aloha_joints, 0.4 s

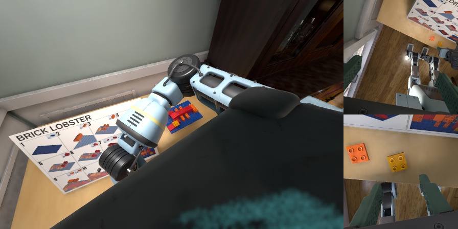R joints 103 6 -112 112 -107 73 -76, 300 21 71, -1 -1 -100, 12 -99 1, 54. L joints 11 140 44 84 -40 112 -150, 371 333 633, 0 0 -100, 0 -100 0, 110. Torso joints 447. Base. Head -35 54. Camera 150 -42 611, 48 -34 -81, -58 -82 0
[0.190, 2.439, 0.765, 1.462, -0.691, 1.963, -2.626, 1.00, 1.791, 0.107, -1.956, 1.961, -1.871, 1.271, -1.332, 0.49, 0.447, 0.000, 0.000, 0.000, -0.613, 0.942]

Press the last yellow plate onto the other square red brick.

[0.190, 2.439, 0.765, 1.462, -0.691, 1.962, -2.626, 1.00, 1.747, 0.095, -2.001, 1.916, -1.928, 1.230, -1.388, 0.49, 0.447, 0.000, 0.000, 0.000, -0.614, 0.942]
